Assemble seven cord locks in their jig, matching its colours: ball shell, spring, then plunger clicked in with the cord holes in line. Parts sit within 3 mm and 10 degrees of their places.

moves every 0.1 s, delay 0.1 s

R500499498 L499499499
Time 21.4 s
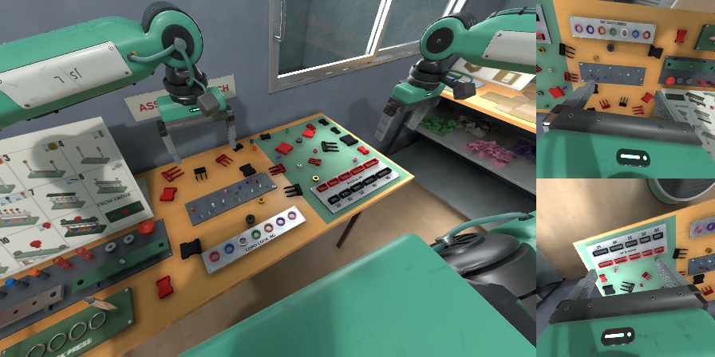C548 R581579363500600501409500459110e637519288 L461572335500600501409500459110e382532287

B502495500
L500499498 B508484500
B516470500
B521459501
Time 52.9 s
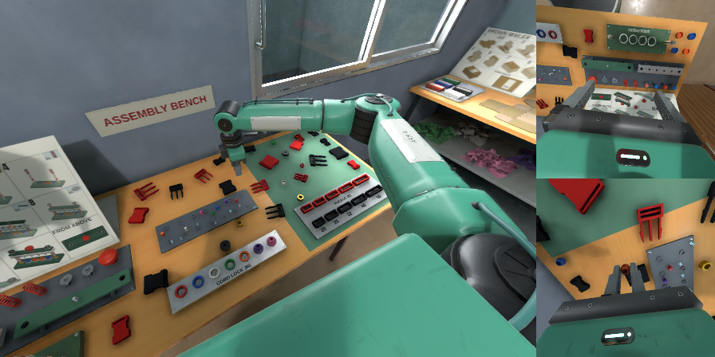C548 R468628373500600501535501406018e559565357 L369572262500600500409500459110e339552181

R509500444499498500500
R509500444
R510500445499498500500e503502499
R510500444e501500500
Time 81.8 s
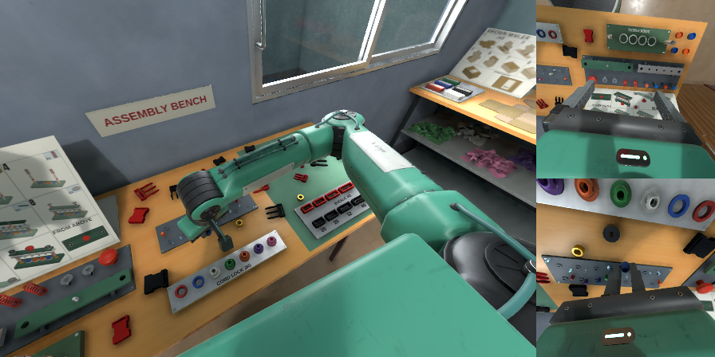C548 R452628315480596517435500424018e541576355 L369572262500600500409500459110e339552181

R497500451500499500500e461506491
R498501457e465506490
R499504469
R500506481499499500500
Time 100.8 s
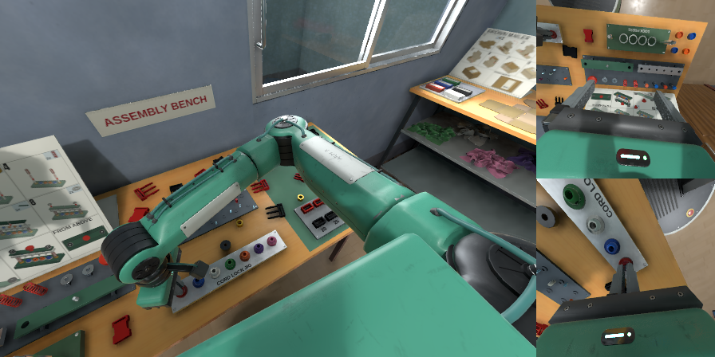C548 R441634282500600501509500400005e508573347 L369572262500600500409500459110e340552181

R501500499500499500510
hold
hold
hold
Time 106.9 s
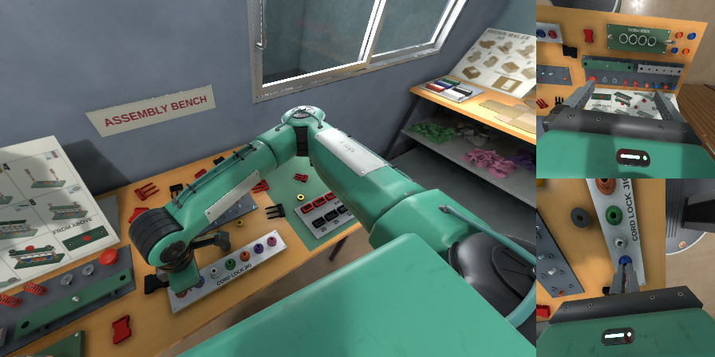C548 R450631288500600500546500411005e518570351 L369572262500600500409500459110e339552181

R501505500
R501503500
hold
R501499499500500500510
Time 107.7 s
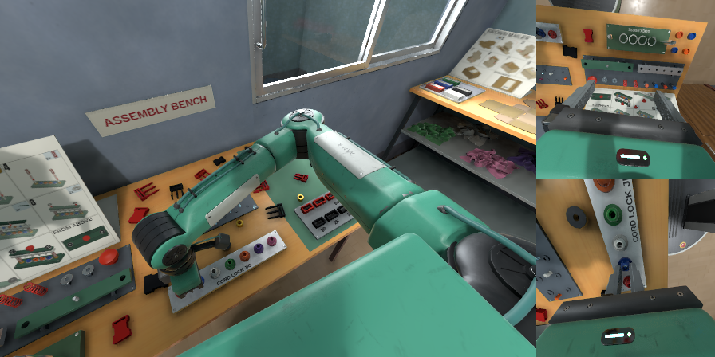C548 R450634288500600500546500411015e517572351 L369572262500600500409500459110e339552181

hold
hold
R501498500
R501495500
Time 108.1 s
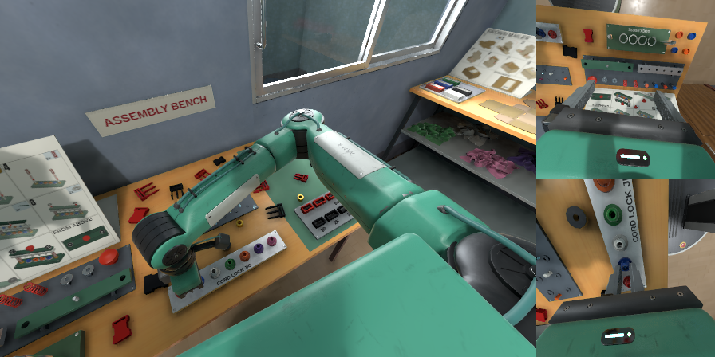C548 R450634288500600500546500411015e517572351 L369572262500600500409500459110e339552181

R501491500
R500489504
R499490511
R495494528
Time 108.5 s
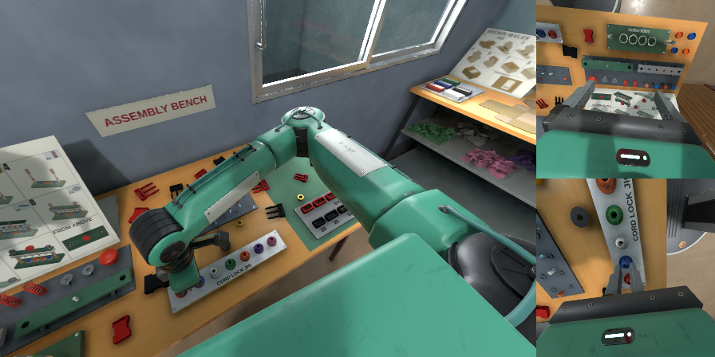C548 R450631288500600500546500411015e518570351 L369572262500600500409500459110e339552181

R490498543
R488500551e518493506
R487500554e516494505
R488500553e513494504
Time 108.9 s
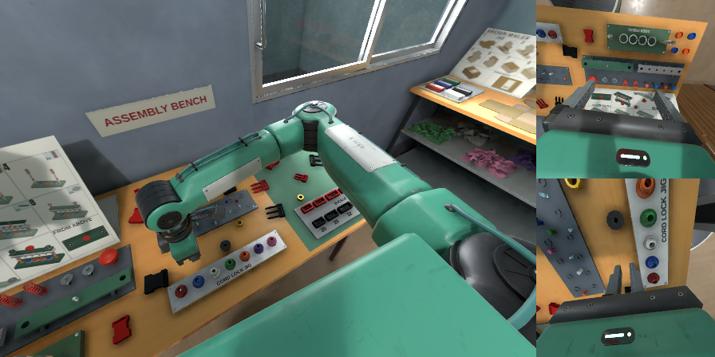C548 R446629305500600500546500411015e525567354 L369572262500600500409500459110e339552181

R489502549
R491505539
R494508527
R497509514
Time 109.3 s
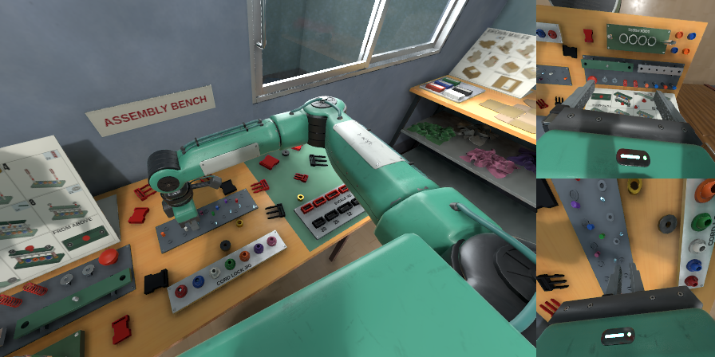C548 R441630326501600500546499411015e529566355 L369572262500600500409500459110e339552181

R500508504
R501504500
R501501499
R501500499
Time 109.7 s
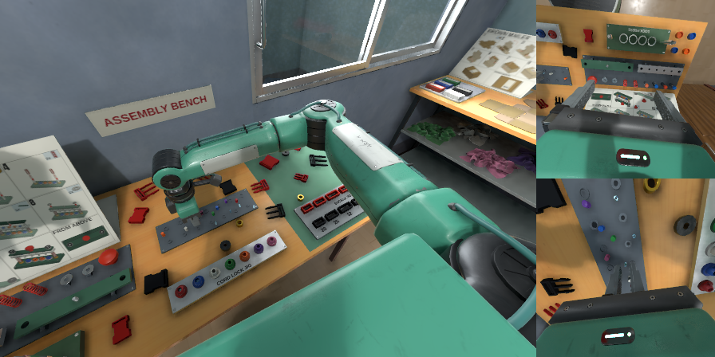C548 R440634329500600500546500411015e529568355 L369572262500600500409500459110e339552181

hold
hold
R502502500
R502504500
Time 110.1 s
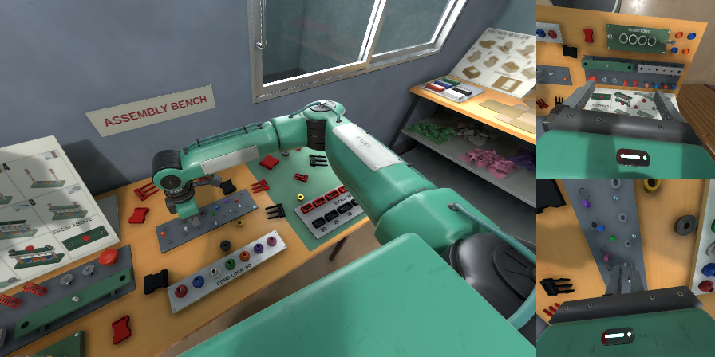C548 R440634329500600500546500411015e529568355 L369572262500600500409500459110e339552181

R502506499
R501507499
R501505499
R501502500
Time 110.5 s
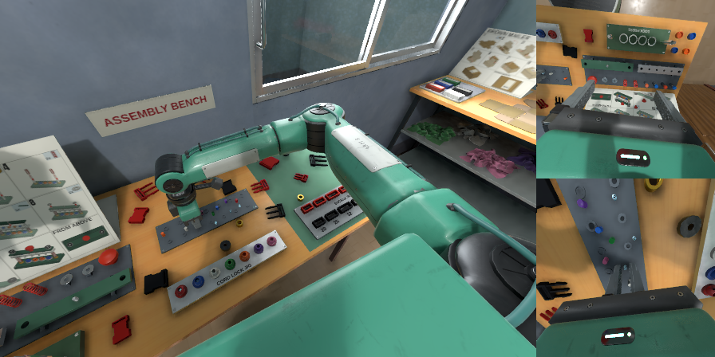C548 R440637329500600500546500411015e529570354 L369572262500600500409500459110e339552181

hold
hold
R501499499500500501491
hold
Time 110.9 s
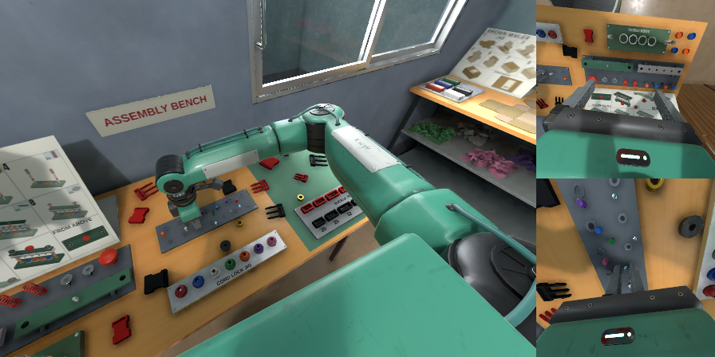C548 R440638329500600500546500411015e529570354 L369572262500600500409500459110e339552181

R501499500500500500500
hold
hold
hold
R502493499
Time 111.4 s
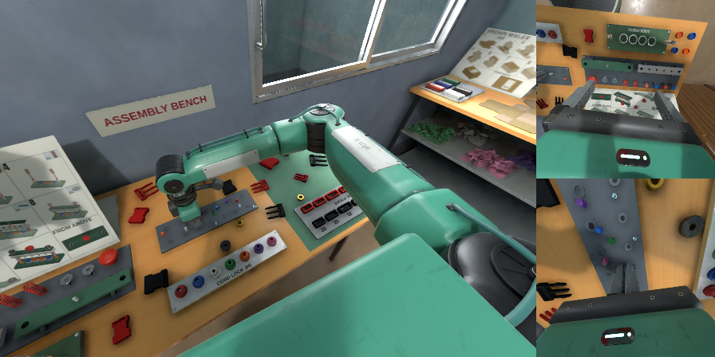C548 R440638329500600500546500411005e529570354 L369572262500600500409500459110e339552181

R502486498
R504479494
R508476486
R517481471e504489502
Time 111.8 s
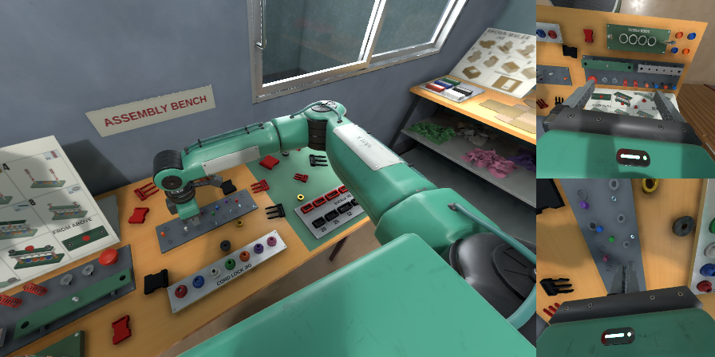C548 R441633328500600500546500411005e530568355 L369572262500600500409500459110e339552181

R524489458e503493501
R528495451
R528498450
R526500454
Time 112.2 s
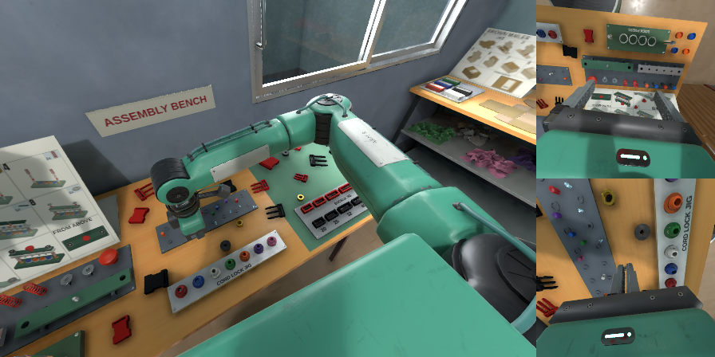C548 R450627312500600501546501411005e532565355 L369572262500600500409500459110e339552181

R522501460
R516503471
R511504481
R506504491
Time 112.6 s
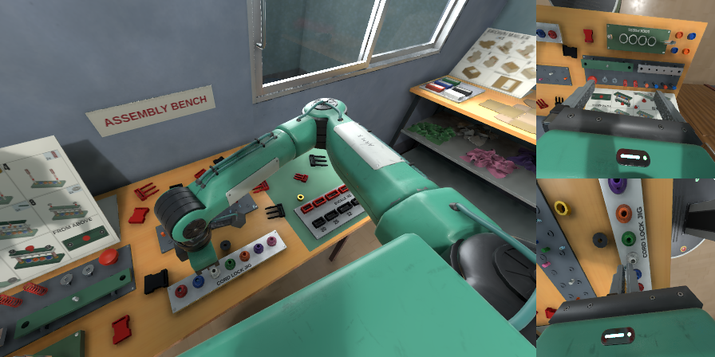C548 R458628296500600501546501411005e529567355 L369572262500600500409500459110e339552181

R503504497
hold
R501501499
hold
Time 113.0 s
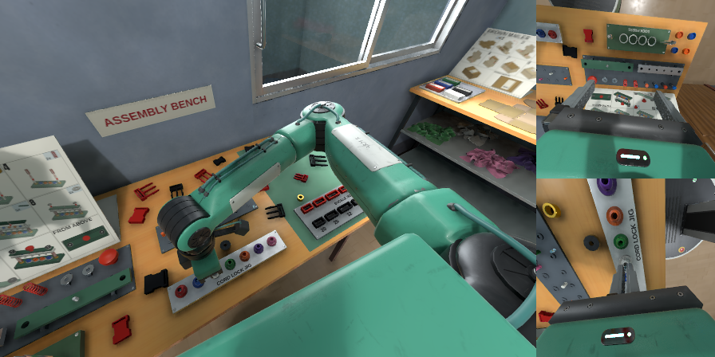C548 R460630293500600500546500411005e529569355 L369572262500600500409500459110e339552181

hold
hold
R501502500
R501504500
R501506500
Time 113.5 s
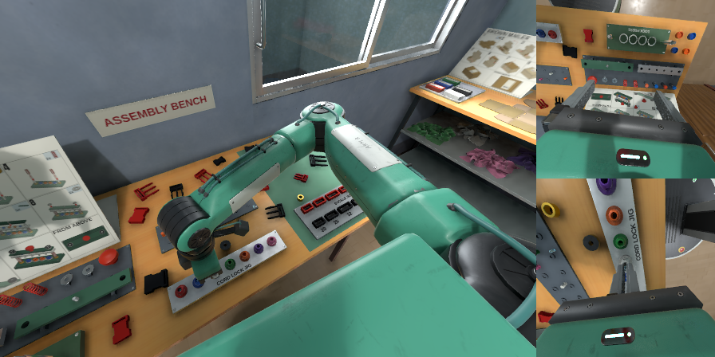C548 R460630293500600500546500411005e529569354 L369572262500600500409500459110e339552181

R501507499
R501506499
R501503500
hold
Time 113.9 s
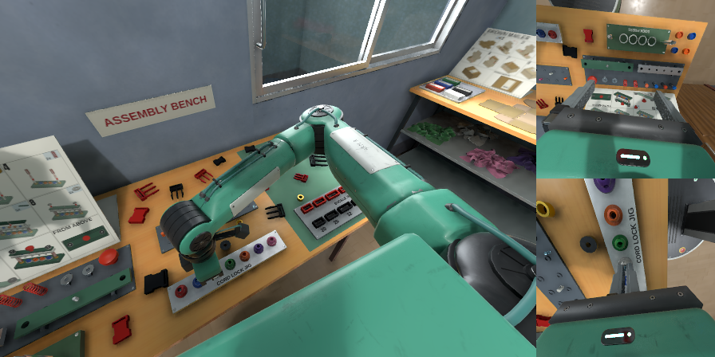C548 R460633293500600500546500411005e529571354 L369572262500600500409500459110e339552181

R501499499500500500510
R501499499
hold
hold
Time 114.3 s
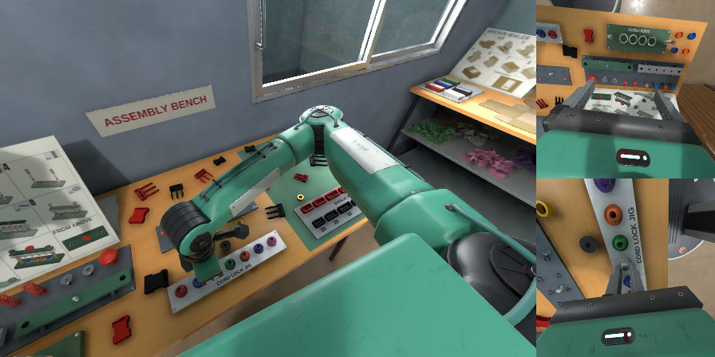C548 R460634293500600500546500411015e529571354 L369572262500600500409500459110e339552181

hold
hold
hold
R501495500
